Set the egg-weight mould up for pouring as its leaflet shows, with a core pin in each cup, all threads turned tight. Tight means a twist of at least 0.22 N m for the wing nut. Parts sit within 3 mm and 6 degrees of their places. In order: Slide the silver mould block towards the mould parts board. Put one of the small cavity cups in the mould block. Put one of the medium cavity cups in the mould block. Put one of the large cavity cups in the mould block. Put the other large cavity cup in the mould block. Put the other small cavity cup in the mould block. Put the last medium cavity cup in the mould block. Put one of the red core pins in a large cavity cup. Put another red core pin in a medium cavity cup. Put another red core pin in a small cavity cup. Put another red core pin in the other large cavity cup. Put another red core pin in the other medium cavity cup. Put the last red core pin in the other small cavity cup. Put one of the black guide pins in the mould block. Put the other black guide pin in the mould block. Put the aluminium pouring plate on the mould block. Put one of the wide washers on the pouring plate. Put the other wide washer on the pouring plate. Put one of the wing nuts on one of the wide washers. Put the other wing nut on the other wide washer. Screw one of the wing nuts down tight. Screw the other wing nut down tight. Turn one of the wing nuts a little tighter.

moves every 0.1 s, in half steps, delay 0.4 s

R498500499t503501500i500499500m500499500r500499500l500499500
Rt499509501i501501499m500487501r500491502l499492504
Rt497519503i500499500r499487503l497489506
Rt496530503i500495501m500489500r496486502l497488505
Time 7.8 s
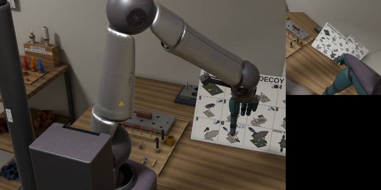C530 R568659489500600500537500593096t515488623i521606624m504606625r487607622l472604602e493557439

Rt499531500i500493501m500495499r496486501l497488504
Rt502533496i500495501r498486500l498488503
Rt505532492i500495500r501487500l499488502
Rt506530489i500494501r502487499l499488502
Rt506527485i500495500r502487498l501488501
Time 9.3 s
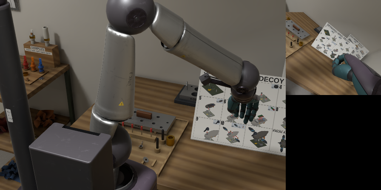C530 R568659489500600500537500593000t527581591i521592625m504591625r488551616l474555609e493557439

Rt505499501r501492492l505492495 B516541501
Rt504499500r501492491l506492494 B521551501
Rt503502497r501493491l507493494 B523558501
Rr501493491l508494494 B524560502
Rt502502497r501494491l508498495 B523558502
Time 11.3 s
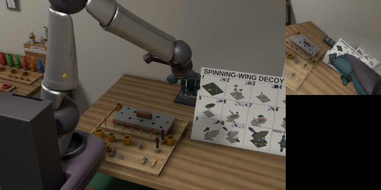C530 R531659526500600500536500593000t548585580i521591625m504591625r492525576l484528586e456557475

Rr500502496l504502498
Rt500500499l504501497
Rr499502497
R498506499r499502497l503502498e500506500
R498518499r499502497l503502498e500518500
R498536499t499500499r499502497l503502498e500536500
R498552499r499502497l503502498e503550500
R500566500r499502497l503502498e508558499
R500566500t499500499r500502497l503502498e506560499
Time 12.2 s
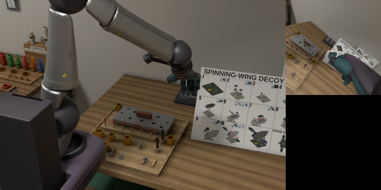C530 R531659526500600500536500593000t551587576i521591625m504591625r491531566l486527580e456557475

R500566500r500502497l502502498e506560499
R498560499r500502497l502502498e500560500
R498560499r499502497l502502498e500560500
R498558499t502500502l502502498e499560502
R498556499l502502498e499560502
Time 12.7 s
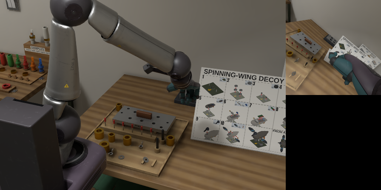C530 R530669526500600500536500593000t550586575i521591625m504591625r491535562l486528577e457566475

R498556499l502502498e500558500
R500556497l502502498e500556500
R501552498l502502498e498556499
R500542500l502502497e492556501
R500526500
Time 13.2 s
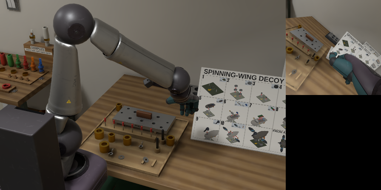C530 R530681526500600500536500593000t551587576i521591625m504591625r490538559l487529573e457578475

hold
Rl501502497
hold
hold
R489506522500502500500r500499501l501501497
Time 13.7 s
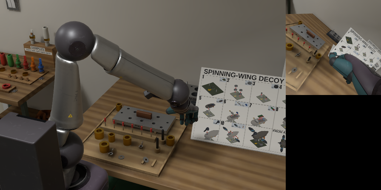C530 R531691526500600500536500593000t551587577i521591625m504591625r490538558l487530570e456588475

R479512550501506498500
R463520591501510498500l501501497
R451528621503514500500l501502497
R448532644503516500500
R451534657504518498500
R459534661504518498500l501501497
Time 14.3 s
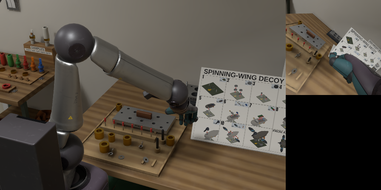C530 R530692528500600500537500593000t551587577i521591625m504591625r490539558l486531568e456589475

R471534663505518497500
R485532662505518497500e532528612
R497532664505518497500l501502497e519536630
R514532665504518498500e508546644
R527532665504520498500e499558655
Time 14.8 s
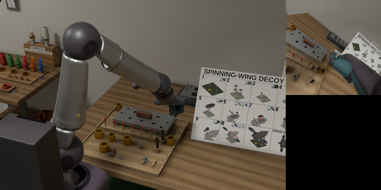C530 R521698555500600501547499588000t551587577i521591625m504591625r490539558l486531567e461590482

R543532664503520497500l501502497
R554532660504520495500
R567532654504520495500
R573534649504520495500
R578534638503516497500
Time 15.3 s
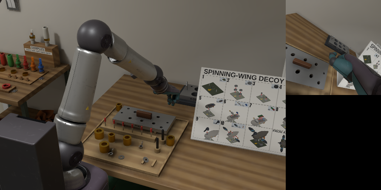C530 R521704587501600503557497582000t551587577i521591625m504591625r490540558l486532566e465598507

R578534625
R583536610
R587536598503502500500
R586536582
R580532564
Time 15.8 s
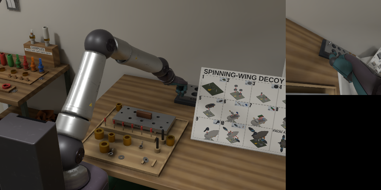C530 R534711617504600504567494574000t551587577i521591625m504591625r490540558l486532565e465616535

R558522540
hold
hold
hold
hold
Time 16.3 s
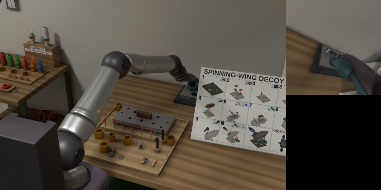C530 R549718637505600504569494573000t551587577i521591625m504591625r490540558l486532565e476641547

hold
hold
hold
R501498496
R499496494
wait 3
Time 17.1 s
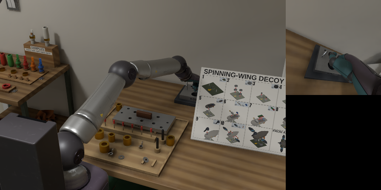C530 R554720640505600505569493572000t551587577i521591625m504591625r490540558l486532565e480648548

hold
R494516501
R489532504
R489544504
R493540502
R496530499
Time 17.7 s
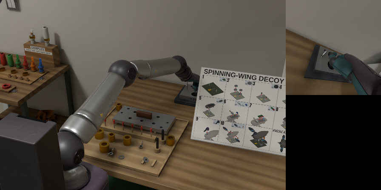C530 R554719640505600505569493572000t551587577i521591625m504591625r490540558l486532565e480648548

R497518497
R492510501
R487504503
R483502504
R482500506
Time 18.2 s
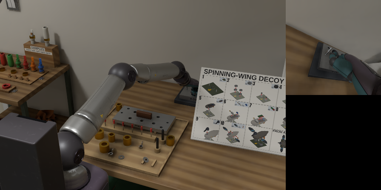C530 R553726640505600505569493572000t551587577i521591625m504591625r490540558l486532565e480651549

R482500506i500499500
R479500506i501498500
R479500506500500500500i502496500
R478500508i504494500
R478500508i505492501m500499500
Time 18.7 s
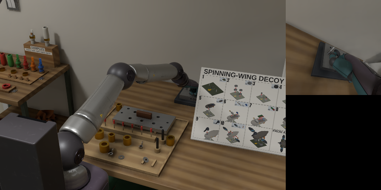C530 R551728641505600505569493572000t551587577i520592625m504591625r490540558l486532565e479651550

R478500508i505489501m500498500
R475500508i505490502m501497501
R474500510m501496501
R473500511m501495501
R470500511i505487501m501495500
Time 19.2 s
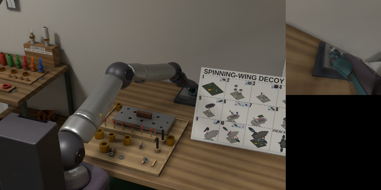C530 R550728641505600505570493571000t551587577i519593625m504592625r490540558l486532565e477651551

R470500511m500495499
R467500512
R466500513i505487501m500497499
R466500513m500501499
R464500515i505487501m500503500
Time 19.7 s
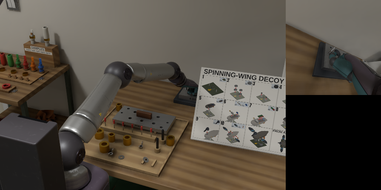C530 R549728642506600505571493570000t551587577i518593625m504590626r490540558l486532565e476650551

R464500515
R464500515i505487502m500502501
R464500515m501503501
R463500516i506487502m502504502
R463500516i506487502m503505502
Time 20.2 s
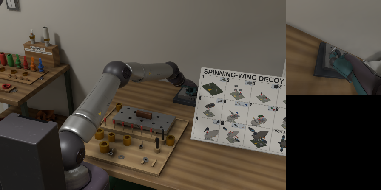C530 R547728642505600505572493569000t551587577i516596624m504589625r490540558l486532565e474650552

R462500518m504505501
R462500518m505505501
R461500519m506505500
R461500519m506504500
R458500520m505502500
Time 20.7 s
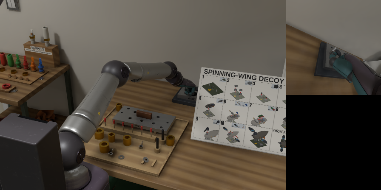C530 R546728642506600504572493569000t551587577i514598624m503590626r490540558l486532565e473650552

R458500520m505500500
R458500520m504498500
R456500521m504496500
R456500521m504493501
R456500521m503491501
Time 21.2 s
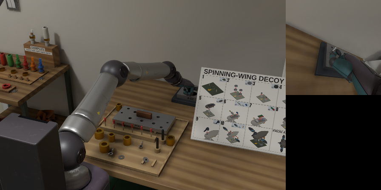C530 R544728643505600504573493568000t551587577i514600623m504593625r490540558l486532565e472650553

R455500520m503490501
R454500521m503489500l501502497
Rm503489500
Rm504488499
Rm504487499
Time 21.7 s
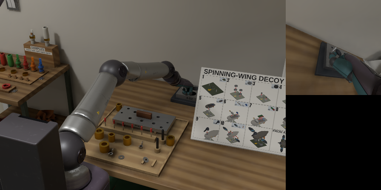C530 R543728643506600504573493568000t551587577i514600623m504593625r490540558l486532565e471649553

hold
hold
Rm504492500
Rm504495501
Rm504498501
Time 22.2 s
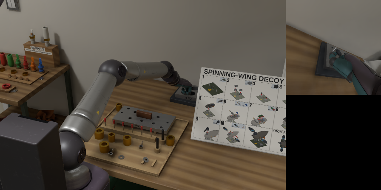C530 R542728644505600504573493568000t551587577i513599623m504589625r490540558l486533565e470649553

Rm504501502
Rm504504502
Rm503506501
Rm503508501
Rm503510500
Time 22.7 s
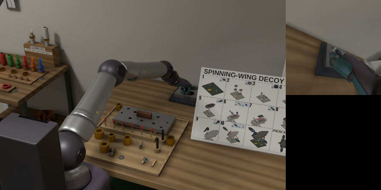C530 R542728644505600504573493568000t551587577i513599624m504588625r490540558l486533565e470649553

Rm502510500
Rm502510500
hold
Rm501500500
Rm500497500
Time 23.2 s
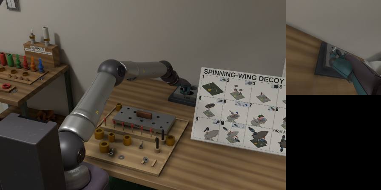C530 R541728644505600504572493569000t551587577i514599624m504591625r490540558l486533565e470649554

Rm500496500
hold
hold
hold
hold
hold
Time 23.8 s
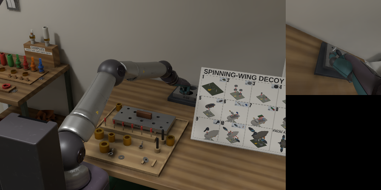C530 R540728645505600505572493569000t551587577i514598624m503594625r490540558l486533565e470649554

hold
hold
hold
R479500506
Ri506487502
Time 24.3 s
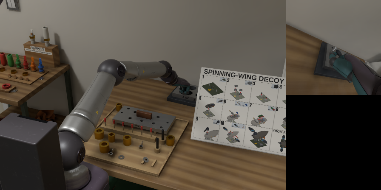C530 R540728645505600505571493570000t551587577i514597624m503592625r490540558l486533565e470649554

Rm502499500
Rm501499500
hold
hold
hold
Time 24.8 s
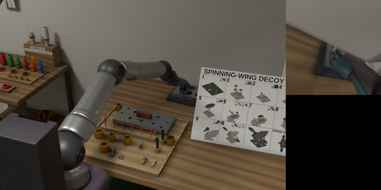C530 R540728645505600505571493570000t551587577i515597624m503591625r490540558l486533565e470649553

hold
Ri505487502
hold
hold
Ri505487501
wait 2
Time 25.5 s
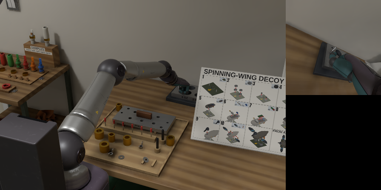C530 R539728645505600505571493570000t551587577i515595624m504591625r490540558l486533565e470649553

hold
Ri505488501
hold
Ri505488501
Ri505488501
Ri505488501
Ri505487501
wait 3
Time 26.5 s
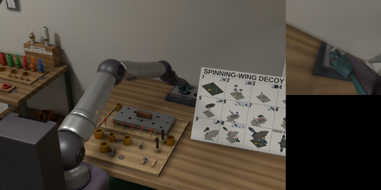C530 R539728646505600505570493571000t551587577i517593625m504590625r490540558l486533565e470649553

hold
Ri504487501
hold
hold
Ri504488500
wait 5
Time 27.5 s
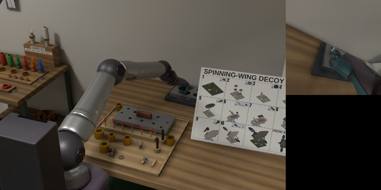C530 R539728646505600505570493571000t551587577i519590625m504590625r490540558l486533565e470649553

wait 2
R485500503
R481500505
R472500508
R467500512
R461500512
R460500514
R459500515i505488501
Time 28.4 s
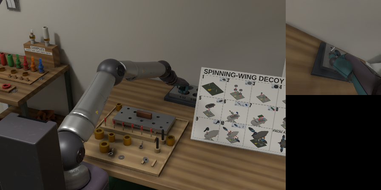C530 R539728646505600505570493571000t551587577i519589625m504590625r490540558l486533565e469649553

R458500517
R456500518
R456500518m501498501
R455500520m501496501
R455500520m502495501
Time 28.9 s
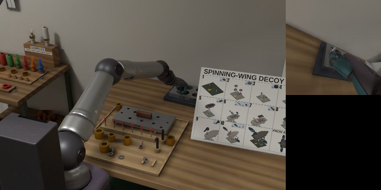C530 R537728646506600505571493570000t551587577i517592624m504591625r490540558l486533565e467648554

R452500520m503494500
R451500522m504492500
R449500520m504491500
R448500522m504489499
R448500522m504488499
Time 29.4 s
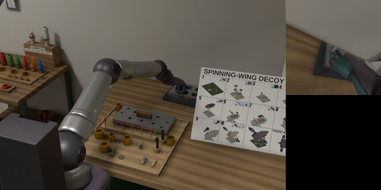C530 R535728647506600504572493569000t551587577i515594624m503592626r490540558l486533565e465649555

R447500523502488501500m503488499
R445500525502490501500m501496500
R443500525m500500501
R443498525m500501501
R444498526502488501500m502501502
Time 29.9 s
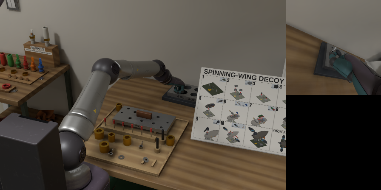C530 R534728647506600504573493568000t551587577i515595624m504591625r490540558l486533565e464649555

R444498526502488501500m503500502
R444498526m505499502
R443500525502488501500m506498502
R441500527m506496502
R441500527m505494502
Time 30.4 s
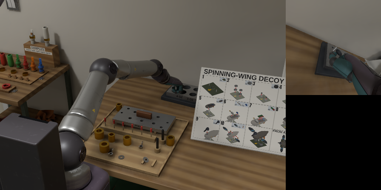C530 R532728648506600504575493566000t551587577i513598623m502592625r490540558l486533565e462649556

R439500527502486501500m505492502
R439502527502486501500m505490501
R437502526502486501500m505489500
R437502526502486501500m505487499
R435502524502486501500
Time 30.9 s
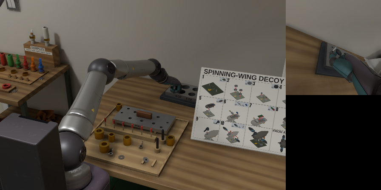C530 R530728648505600504576493564000t551587577i513599623m503593626r490540558l486533565e460649557

R435502524500486500500
R434502523500486500500m505487499
R434502523
R434502523502486501500m505487499
R434502523
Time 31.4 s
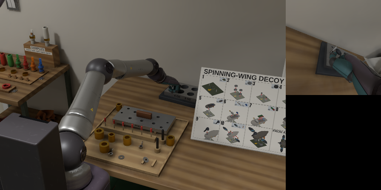C530 R528728649506600504578493562000t551587577i513600623m503593625r490540558l486533565e458650557

R432502522502486501500m505487499
R434502520
R432502519m505487499
R432502519500486500500m505487499
R432502519
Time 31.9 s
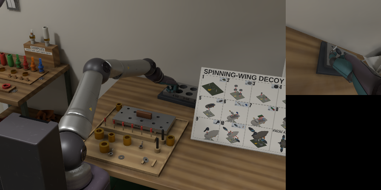C530 R526728649506600504579493561000t551587577i512603622m503594625r490540558l486533565e455649558

R433502517500486500500m505487499
R433500517502486501500
R433500517m505486500
R433500517502486501500m505486500
R435502516500486500500
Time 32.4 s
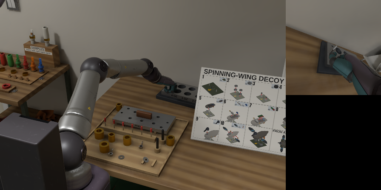C530 R523728649506600504580493559000t551587577i512606621m504597624r490540558l486533565e453649558

R435502516500486500500
R433502515500486500500
R433502515
R433502515500486500500
R433502515500486500500
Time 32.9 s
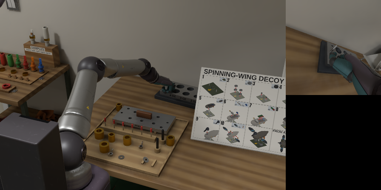C530 R521728649506600504581493558002t551587577i513608620m504600624r490540558l486533565e450648558

R433502515500488500500
R433502515
R432502513
R432502513500488500500
R433502512
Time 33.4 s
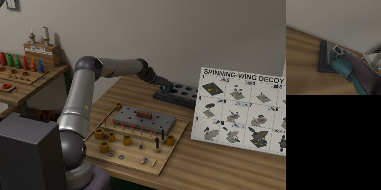C530 R518728649506600504582493557004t551587577i513610620m504602624r490540558l486533565e448648558

R433504512
R433504512499488502500
R433504512
R433504512
R431504511500488500500
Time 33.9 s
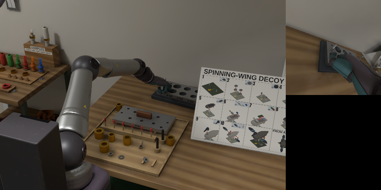C530 R516728649506600504583492555006t551587577i513611619m505604624r490540558l486533565e445647558

R431504511
R431504511500488500500
R431504511
R431504511500488500500
R430504509500488500500
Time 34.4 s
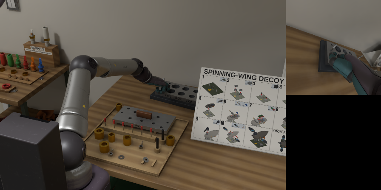C530 R514728648506600504584493554008t551587577i514613619m505606624r490540558l486533565e443647558

R430504509
R430504509499490502500
R430504509
R430504509
R430504509500488500500
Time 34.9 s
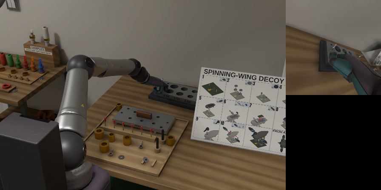C530 R511728648506600504585492553009t551587577i514614618m505608623r490540558l486533565e441647558

R430504509500488500500
R430504509500490500500
R428504508
R428504508
R428504508500488500500
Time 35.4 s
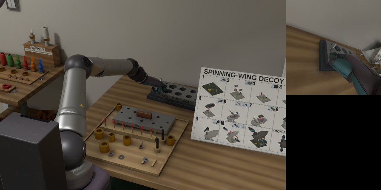C530 R509728648506600504586493551011t551587577i514616618m506610623r490540558l486533565e439646558

R427504510500490500500
R427504510
R427504510
R428502508
R431502508500488500500
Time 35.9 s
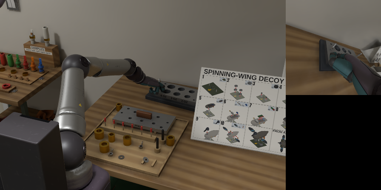C530 R507728647506600504586493550013t551587577i515617617m506612623r490540558l486533565e436646558

hold
hold
hold
hold
hold
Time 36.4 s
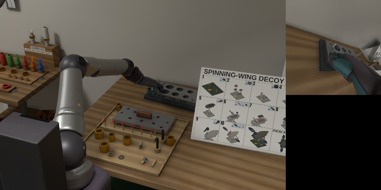C530 R505728647506600504587493549014t551587577i515618617m506613622r490540558l486533565e434646558

hold
R447504511
hold
hold
hold
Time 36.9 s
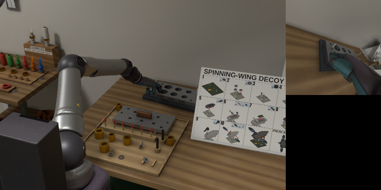C530 R503728647506600504587493549013t551587577i515617617m507613623r490540558l486533565e433646558

hold
hold
hold
hold
hold
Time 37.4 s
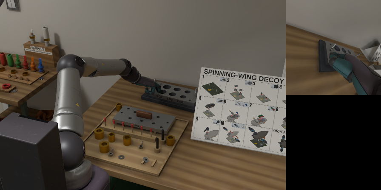C530 R502728647506600504587492549010t551587577i515614618m507610623r490540558l486533565e433646558

hold
hold
hold
hold
hold
